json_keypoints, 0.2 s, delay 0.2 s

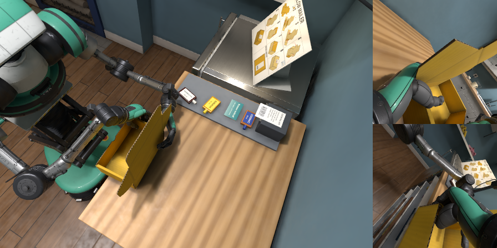R 475 101 888, 25 0 -97, -2 100 0, 4, tips 15 30 123, 21 48 125, 5 49 125, -12 58 120, -28 84 109. L 581 49 941, -27 -96 -7, -96 26 13, 55, tips 15 -12 124, 21 -81 126, 4 -82 125, -13 -82 122, -27 -84 109. Base. Camera 815 -237 1724, -17 45 -87, 88 46 6
{"right": {"points": [444.6, 100.4, 1004.3, 475.1, 88.9, 888.2, 474.6, 112.7, 888.1], "thumb": [15.2, 29.9, 123.1], "index": [21.0, 48.1, 124.7], "middle": [5.0, 49.2, 124.8], "ring": [-12.3, 58.1, 120.1], "little": [-27.7, 84.1, 109.4]}, "left": {"points": [614.2, 164.6, 949.2, 545.7, 59.2, 946.0, 617.2, 39.6, 936.2], "thumb": [14.8, -11.7, 124.3], "index": [20.8, -81.5, 125.5], "middle": [3.8, -81.5, 125.4], "ring": [-12.8, -81.9, 121.7], "little": [-27.5, -84.1, 109.5]}, "base": [0.0, 0.0, 0.000]}

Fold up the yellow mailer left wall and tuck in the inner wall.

{"right": {"points": [444.5, 100.6, 1004.4, 475.1, 90.7, 888.3, 474.6, 110.7, 888.2], "thumb": [18.5, 54.9, 113.6], "index": [19.0, 31.3, 116.2], "middle": [5.0, 40.7, 120.2], "ring": [-12.3, 58.8, 120.1]}, "left": {"points": [612.5, 165.6, 949.7, 544.0, 60.3, 946.5, 615.4, 40.6, 936.8], "thumb": [15.0, -12.4, 124.3], "index": [20.8, -80.8, 125.5], "middle": [3.8, -81.6, 125.4], "ring": [-12.7, -82.1, 121.8], "little": [-27.5, -84.6, 109.7]}}
